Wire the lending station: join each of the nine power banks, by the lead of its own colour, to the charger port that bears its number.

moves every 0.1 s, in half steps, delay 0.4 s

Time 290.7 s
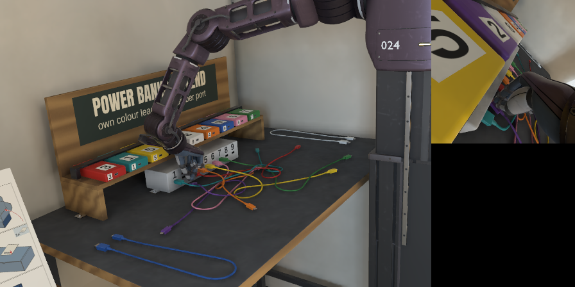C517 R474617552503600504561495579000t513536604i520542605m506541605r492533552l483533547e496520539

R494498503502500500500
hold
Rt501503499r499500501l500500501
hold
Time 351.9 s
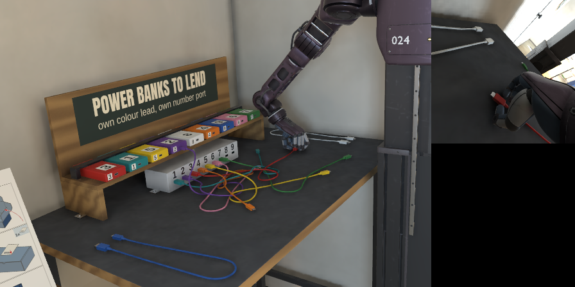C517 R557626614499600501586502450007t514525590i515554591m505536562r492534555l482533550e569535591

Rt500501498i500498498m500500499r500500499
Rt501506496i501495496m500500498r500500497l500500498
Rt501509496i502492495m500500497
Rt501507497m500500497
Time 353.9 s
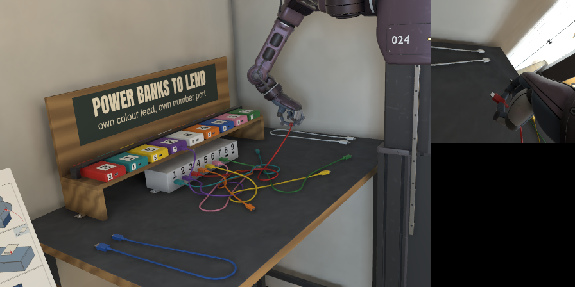C517 R553602607500600500599500485002t515528590i515548592m506537553r492534548l482534544e563501596

R490478475500466500500
R490478477500466500500
R490478477500466500500
R491480479500470500500
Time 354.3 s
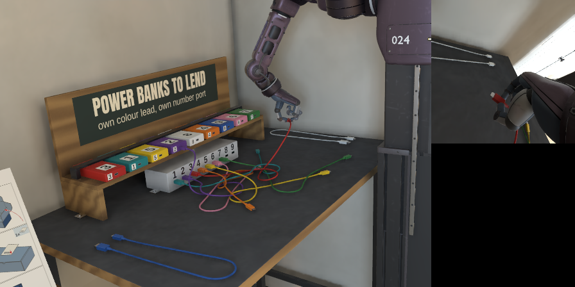C517 R551597603500600500599500510003t515528590i515548592m506538553r492535547l482535543e558494595

R493484483500476500500
R496490486500482500500
R497494490500490500500
R499496496500496500500
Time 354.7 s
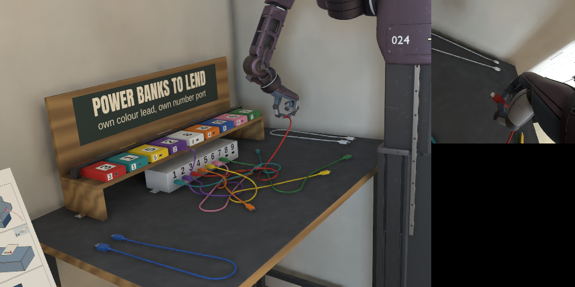C517 R549592598500600500594500535003t515528590i515548592m506538553r492535547l482535543e555489593

hold
hold
hold
hold
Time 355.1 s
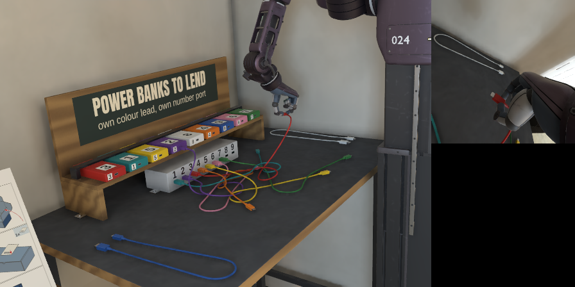C517 R547591596500600500589500545003t515528590i515548592m506538553r492535547l482535543e554487592

hold
R499500494
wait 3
B502500500
B509501500
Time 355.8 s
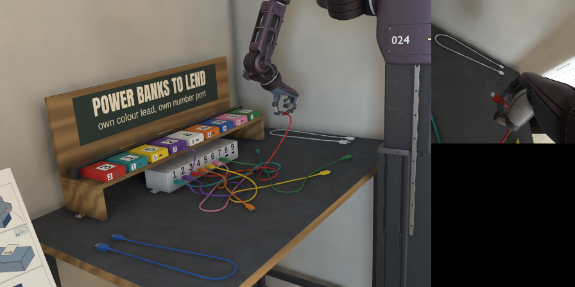C517 R547591596500600500589500545003t515528590i515548592m506538553r492535547l482535543e554487592

R499498496 B520502500
B531502500
B540503500
B549504501
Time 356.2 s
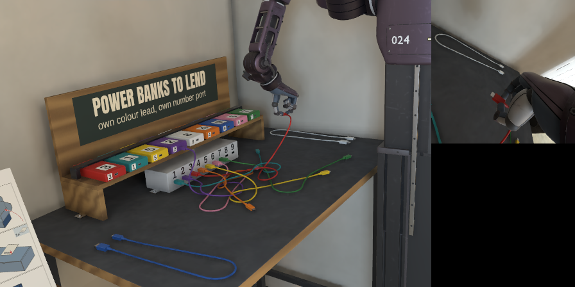C517 R547591596500600500589500545003t515528590i515548592m506538553r492535547l482535543e553487591

B555504501
B560504501
B563505500
B567506500
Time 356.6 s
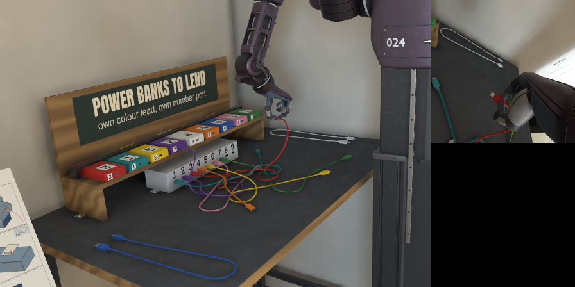C517 R538591581500600500589500545003t515528590i515548592m506538553r492535547l482535543e544487576

B567505500
B565505501
B562505501
B558505501
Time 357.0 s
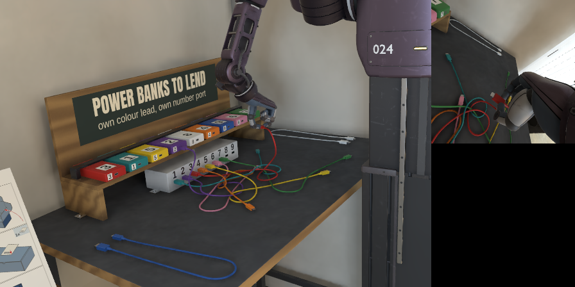C517 R523591557500600500589500545003t515528590i515548592m506538553r492535547l482535543e530487553

B552504500
B545503500
B535503500
B526502501
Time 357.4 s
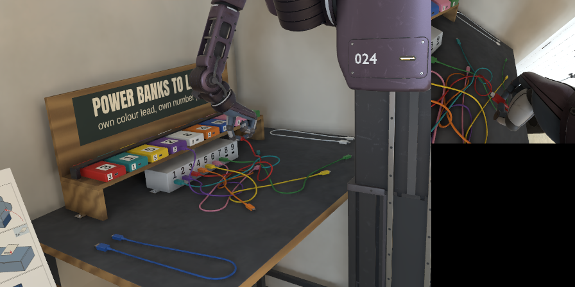C517 R509591533500600500589500546003t515528590i515548592m506538553r492535547l482535543e515487529

B516501500
hold
hold
B500500500
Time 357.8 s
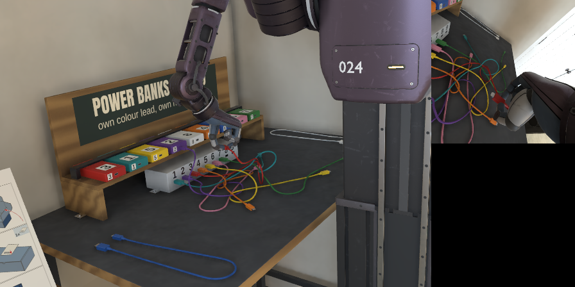C517 R500591519500600500589500546003t515528590i515548592m506538553r492535547l482535543e507487515

hold
hold
hold
hold
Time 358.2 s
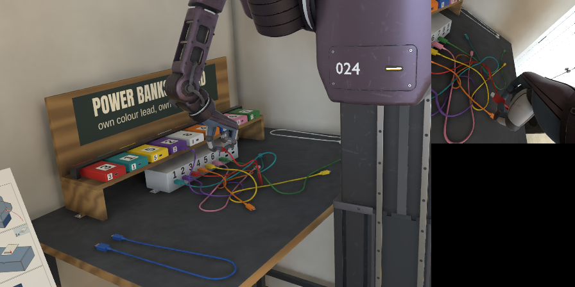C517 R500591519500600500589500546003t515528590i515548592m506538553r492535547l482535543e506487514

hold
hold
R499498496
R495500491500494500500
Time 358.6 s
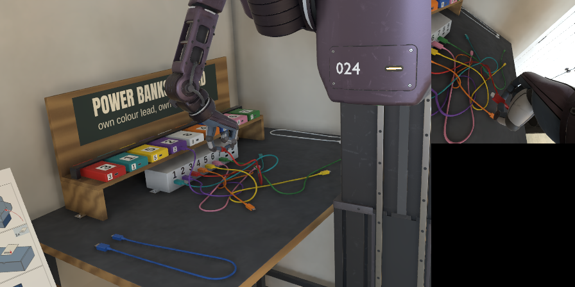C517 R499591518500600500589500546003t515528590i515548592m506538553r492535547l482535543e506487514

R487502484500488500500
R476502473500480500500
R466504465500472500500
R461506457500466500500
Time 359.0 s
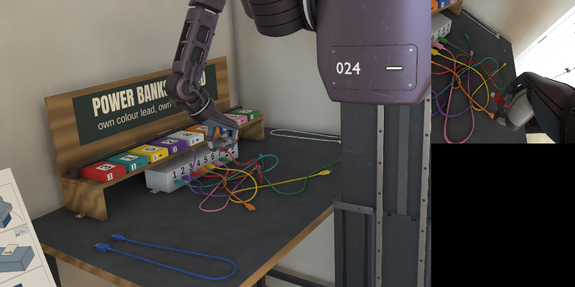C517 R499591518500600500588500547003t515528590i515548592m506538553r492535547l482535543e505487514

R459506456500464500500
R457506456500464500500e448510478
R459506456500464502500e443510470
R459506456500464502500e440508465
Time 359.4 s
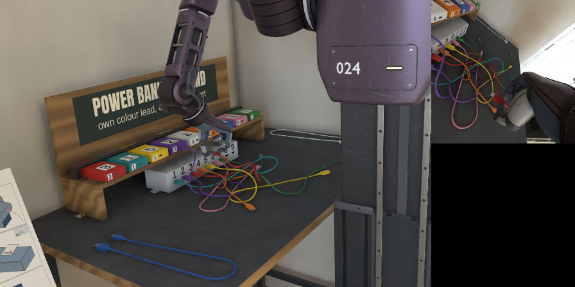C517 R492592511500600500578500563003t515528590i515548592m506538553r492535547l482535543e498488511

R459506456500464500500e449510469
R461506457500468500500e462514478
R464504461500472500500e466512477
R466504465500478500500e466510475
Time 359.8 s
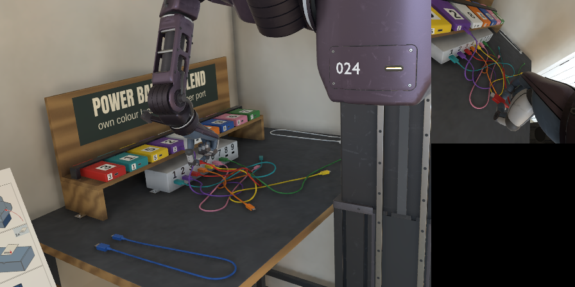C517 R483593503499600500558500582003t514528590i515548592m506538553r492535547l482535543e486490506

R467504467500482500500
R467504469500486500500
R467504471500488502500
R467504471500490502500
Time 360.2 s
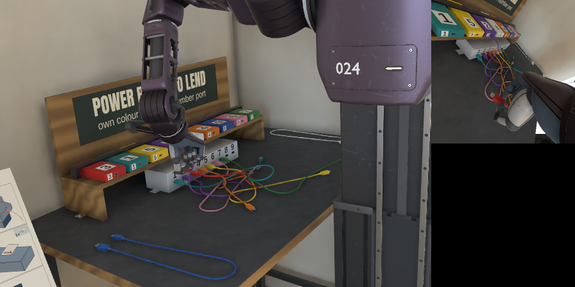C517 R475595495500600500539500592003t514528590i515548592m506538553r492535547l482535543e478493500

R467504471500490500500
R465504469500490500500
R467504471500490500500
R471504472500492500500
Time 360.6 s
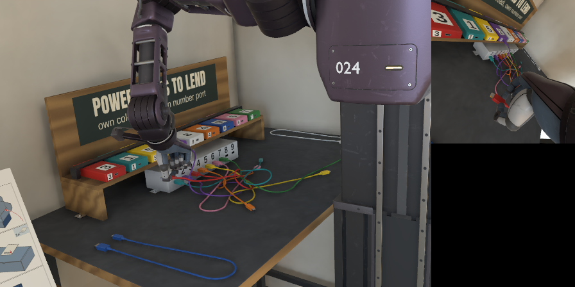C517 R468596489500600500531500595003t514528590i515548592m506538553r492535547l482535543e474496497

R476504477500494500500
R486502486500496502500
hold
hold
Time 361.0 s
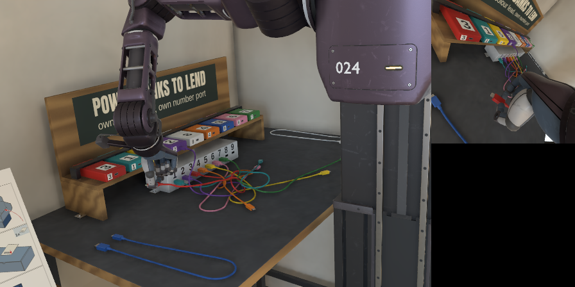C517 R461597483500600500524500597003t514528590i515548592m506538553r492535547l482535543e471499494

hold
hold
R502498498
hold
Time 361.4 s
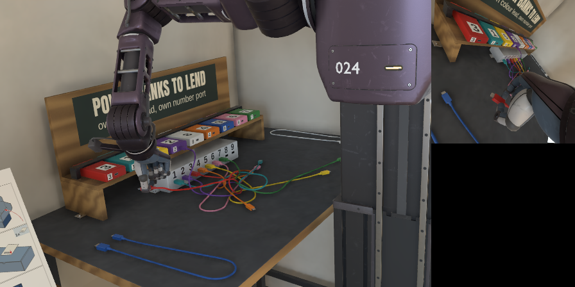C517 R459597482499600500522500598003t514528590i515548592m506538553r492535547l482535543e470500493

hold
R499496506500504500500i502490493r499501500
R496494515500510500500
R492490528500518500500
R490486538500524500500e507478503
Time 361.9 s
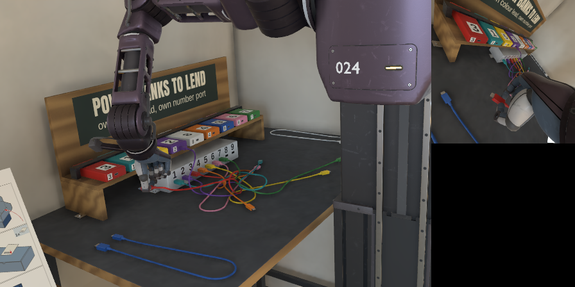C517 R459597482499600500522500598003t514528590i515548592m506538553r492535547l482535543e470500494

R487482547500528500500e509472505
R486482551500532500500e509478505
R486482551500534500500e511484508
R486488551500532500500
